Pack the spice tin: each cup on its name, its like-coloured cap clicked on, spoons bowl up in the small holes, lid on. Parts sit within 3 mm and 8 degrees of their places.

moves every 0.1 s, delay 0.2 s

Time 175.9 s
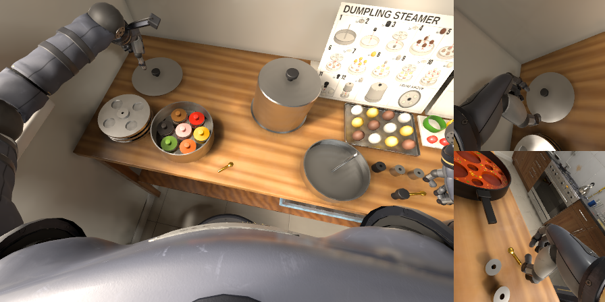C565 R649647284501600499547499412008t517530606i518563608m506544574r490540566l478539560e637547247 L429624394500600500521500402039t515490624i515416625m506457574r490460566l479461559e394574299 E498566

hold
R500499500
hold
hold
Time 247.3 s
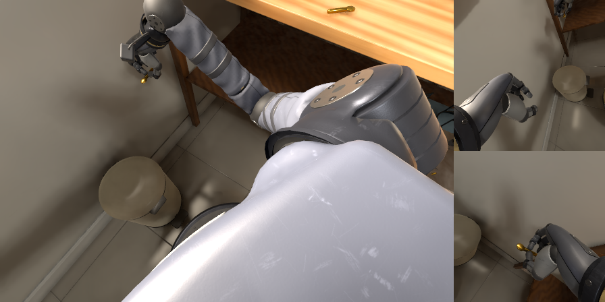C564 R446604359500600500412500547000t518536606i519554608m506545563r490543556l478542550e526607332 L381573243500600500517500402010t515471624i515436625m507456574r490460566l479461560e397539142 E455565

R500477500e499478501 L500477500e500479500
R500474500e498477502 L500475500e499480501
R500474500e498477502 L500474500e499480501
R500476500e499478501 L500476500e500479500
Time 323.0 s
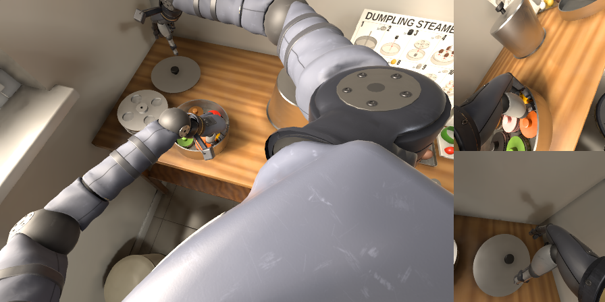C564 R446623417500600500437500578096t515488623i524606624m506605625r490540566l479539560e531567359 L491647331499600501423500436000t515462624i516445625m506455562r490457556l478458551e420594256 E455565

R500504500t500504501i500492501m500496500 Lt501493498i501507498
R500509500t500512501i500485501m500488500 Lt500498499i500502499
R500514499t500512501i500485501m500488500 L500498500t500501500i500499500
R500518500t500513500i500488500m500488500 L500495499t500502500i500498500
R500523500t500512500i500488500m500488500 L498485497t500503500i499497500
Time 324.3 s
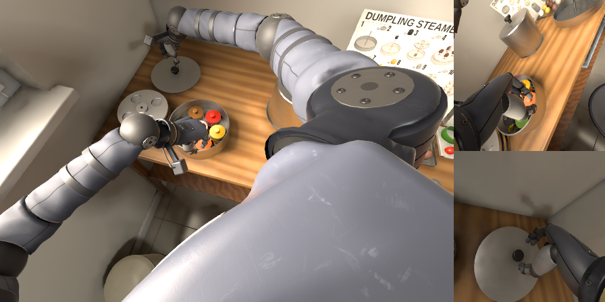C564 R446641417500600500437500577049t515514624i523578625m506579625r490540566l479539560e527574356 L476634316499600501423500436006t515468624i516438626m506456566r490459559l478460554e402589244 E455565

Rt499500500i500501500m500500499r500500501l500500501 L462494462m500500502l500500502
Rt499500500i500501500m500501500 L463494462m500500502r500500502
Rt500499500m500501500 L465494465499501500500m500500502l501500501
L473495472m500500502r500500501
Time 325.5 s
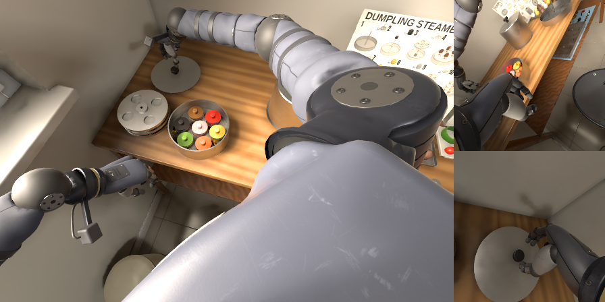C564 R446642418500600500437500577046t515517624i523577625m506578625r490540566l479539560e526575355 L447629287500600500423500437006t515468624i516438626m507456574r490460566l479461559e382581208 E455565

R499521500
R500518500
R500512500t500504500i500496500m500496500
R500507500t500512500i500488500m500488500
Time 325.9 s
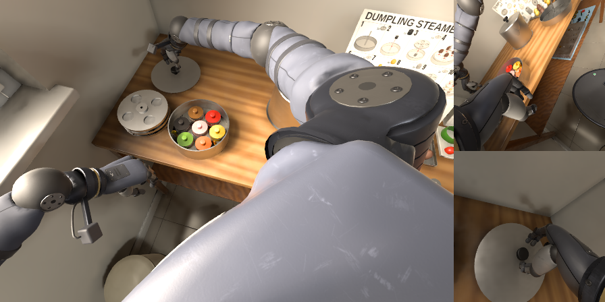C564 R446650418500600500437500577046t515517624i523577625m506578625r490540566l479539560e523578354 L447629287500600500423500437006t515468624i516438626m507456574r490460566l479461559e382581208 E455565

R500504500i500488500m500488500
Rt500511500i500488500m500488500
Rt500498500i500499500m500495500
Rt501508498i499496499m500497499l500500499
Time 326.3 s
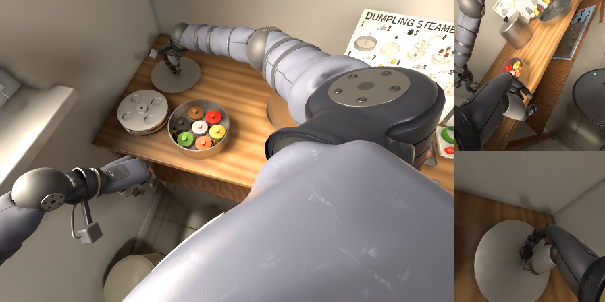C564 R446653418500600500437500578028t515525625i524568626m506567625r490540566l479539560e522579353 L447629287500600500423500437006t515468624i516438626m507456574r490460566l479461559e382581208 E455565

Rt502517495i499493497m500495497r500500497l500500497
Rt503525492i499489496m499491495l501500497
Rt502524493r500500497
R500494500i498488497m499489496r500500497l501501497
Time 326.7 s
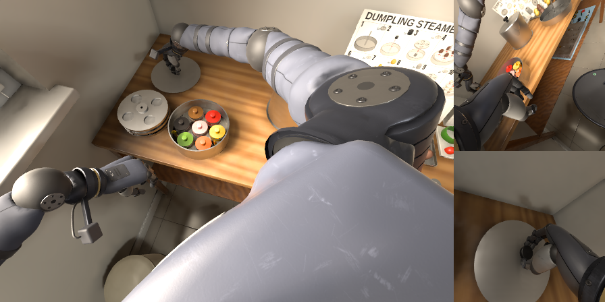C564 R446653418500600500437500577026t515526624i524567625m506566625r490540564l479539558e522579353 L447629287500600500423500437006t515468624i516438626m507456574r490460566l479461559e382581208 E455565

R500483500
R501469497r500500497e517484509
R504457490500499500500t502523493i498487496r500500497l500500498
R509454480500498500500
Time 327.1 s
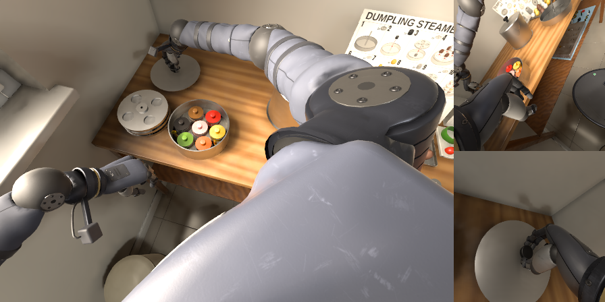C564 R446646417500600500437500578025t515526624i524567626m505566625r490540561l479540555e526576355 L447629286500600500423500437006t515468624i516438626m507456574r490460566l479461559e382581207 E455565

R513458470500498500500r500501497l500500498
R516467461499498500500
R519477455499498500500l500501498
R520486451
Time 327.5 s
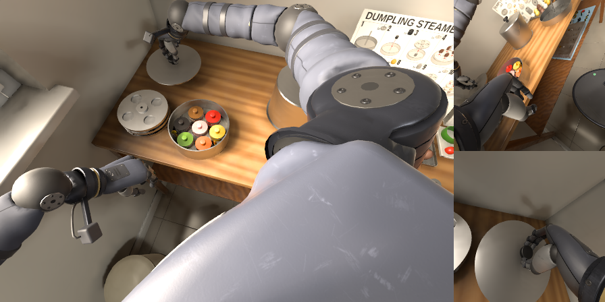C564 R451629405500600501435500576025t515526624i524566625m505566625r490540558l479540553e542569358 L447629287500600500423500437006t515468624i516438626m507456574r490460566l479461559e382581208 E455565

R521492450500498500500r499501499e533492496
R521496449e530492495
R521499449499498500500
R521500449m501490496r500502499l500501499
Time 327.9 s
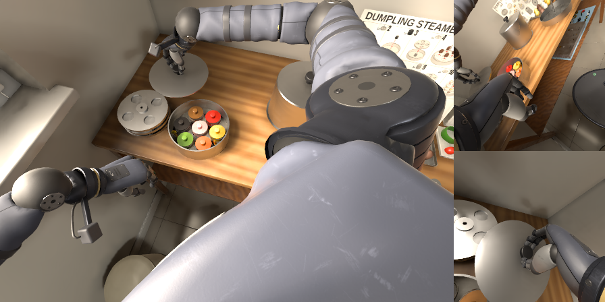C564 R460626384499600501433499574025t515526624i524566625m505566625r490541557l478541551e556566356 L447629287500600500423500437006t515468624i516438626m507456574r490460566l479461559e382581208 E455565

R521500449499498499500
R521501449499498499500
R520502449499498500500
R519504454
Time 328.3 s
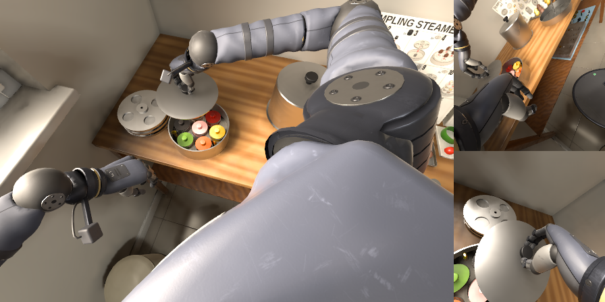C564 R469626363500600501431500573025t515526624i524566625m507566625r490543556l478542551e566566353 L447629287500600500423500437006t515468624i516438626m507456574r490460566l479461559e382581208 E455565

R516506461500498500500
R511510474
R505514488
R501513497499500499500
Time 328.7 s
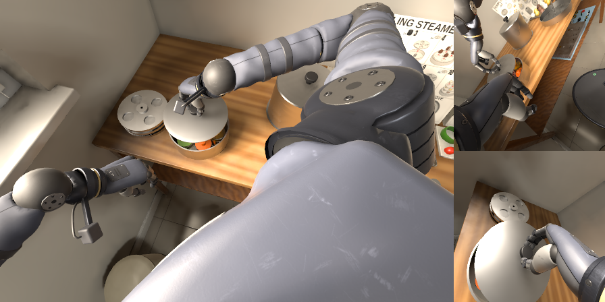C564 R475629346499600501429499571025t515526624i524566625m507566625r490543556l478542551e570567351 L447629287500600500423500437006t515468624i516438626m507456574r490460566l479461559e382581208 E455565

hold
R499501500
hold
hold
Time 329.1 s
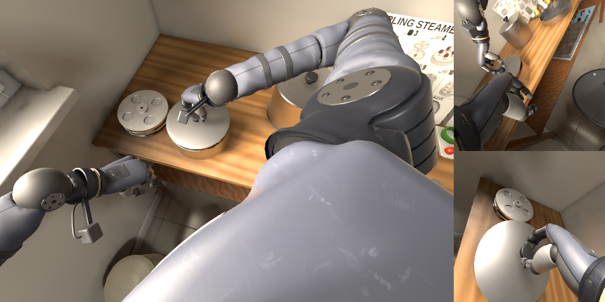C564 R476632345500600500430500571025t515526624i524566625m507566625r490543556l478542551e570568350 L447629287500600500423500437006t515468624i516438626m507456574r490460566l479461559e382581207 E455565

R501502499e500497502
R501506500
R501508500
R500509499
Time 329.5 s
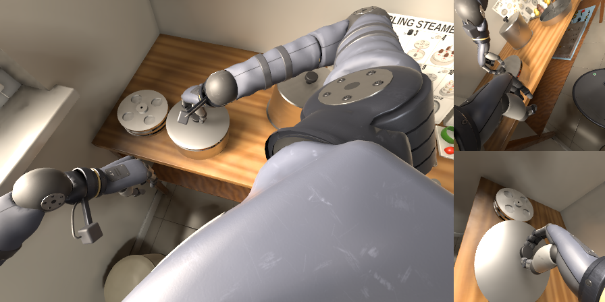C564 R476633345500600500430500571025t515526624i524566625m507566625r490543556l478542551e570568351 L447629287500600500423500437006t515468624i516438626m507456574r490460566l479461559e382581208 E455565

R500506499
hold
hold
hold
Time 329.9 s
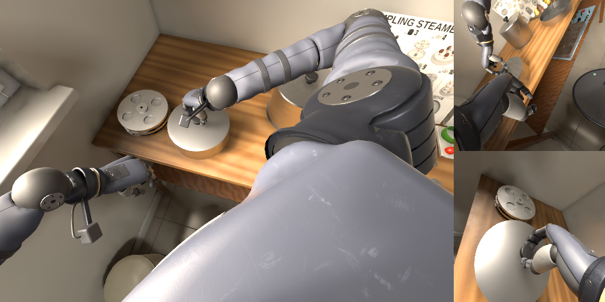C564 R476636345500600500429500571025t515526624i524566625m507566625r490543556l478542551e569569350 L447629287500600500423500437006t515468624i516438626m507456574r490460566l479461559e382581208 E455565

R500500500
R500501500t502518495i499491497m499492497
Rt500506499i500497499m500497499
R501499500t500499500i500501500m500501500
R500498500t500498500i500502500m501502500
R500495500t500497500i499503500m500503500
R500485500t500496500i500504500m500504500
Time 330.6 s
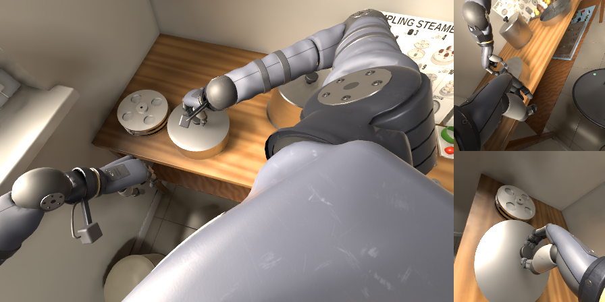C564 R476636345500600500429500571028t515524625i524568625m506567625r490543556l478542551e569569350 L447629287500600500423500437006t515468624i516438626m507456574r490460566l479461559e382581208 E455565

R501474500t500494500i500507500m500507500r500498504l500498504
R500463499t500496500m500506500r500499504l500499503
R500457499r500498507l501498506
R500456500r500500504
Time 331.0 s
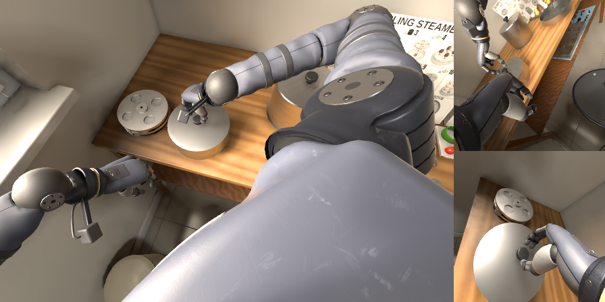C564 R476628345500600500430500571039t515519624i524573625m507573625r490542558l478541552e571565351 L447629287500600500423500437006t515468624i516438626m507456574r490460566l479461559e382581208 E455565

R500459500l500500503
R500468500r500500502l500500502
R500478500r500500502l500500502
R500489500
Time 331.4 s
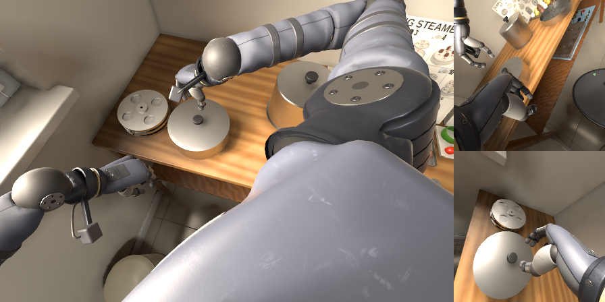C564 R476610345500600500430500571042t515518624i524575625m507575625r490541563l478540557e571559352 L447629287500600500423500437006t515468624i516438626m507456574r490460566l479461559e382581208 E455565

Rr500500502
hold
Rr500499501l501499501
Rr500499501
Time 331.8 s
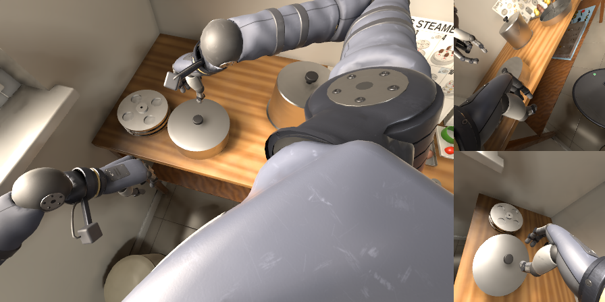C564 R476606345500600500430500571042t515518624i524575625m507575625r490541565l478540559e571559352 L447629287500600500423500437006t515468624i516438626m507456574r490460566l479461559e382581208 E455565

hold
hold
hold
hold
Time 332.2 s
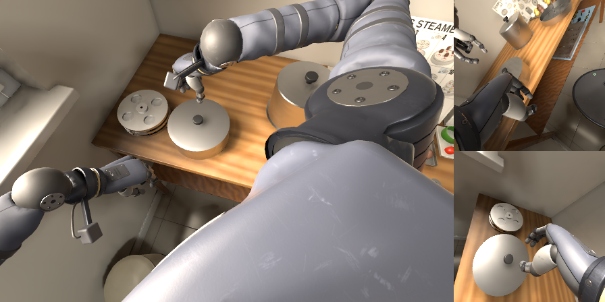C564 R476606345500600500429500571042t515518624i524575625m507575625r490540566l479539560e571559352 L447629287500600500423500437006t515468624i516438626m507456574r490460566l479461559e382581208 E455565

hold
hold
